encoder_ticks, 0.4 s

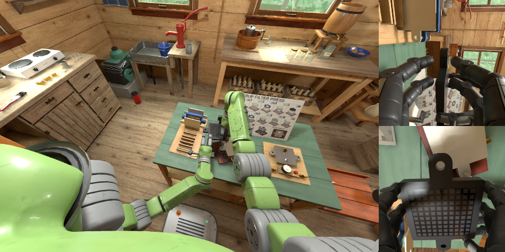R joints -13 18 52 32 134 128 -39, 592 -76 178, -2 0 -100, -99 -11 2, 114, tips 19 -65 148, 18 65 148, -18 65 148, -18 -65 148. L joints -46 -20 21 87 -65 -60 -79, 527 19 173, 98 9 -15, 15 0 99, 23, tips 19 20 146, 18 -20 146, -18 -20 147, -18 20 146. Torso joints 801. Base. Camera 104 19 839, 58 14 -80, 24 -97 0
1897,2252,2641,2408,3575,3510,1601,114,19,-65,148,18,65,148,-18,65,148,-18,-65,148,1529,1819,2283,3035,1309,1368,1154,23,19,20,146,18,-20,146,-18,-20,147,-18,20,146,801,0,0,2048

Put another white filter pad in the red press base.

1976,2176,2700,2421,3580,3497,1421,99,19,-42,151,18,27,150,-18,28,150,-18,-29,151,1749,1887,2497,2949,1948,1239,590,24,19,20,146,18,-20,146,-18,-20,147,-18,20,146,801,0,0,2048
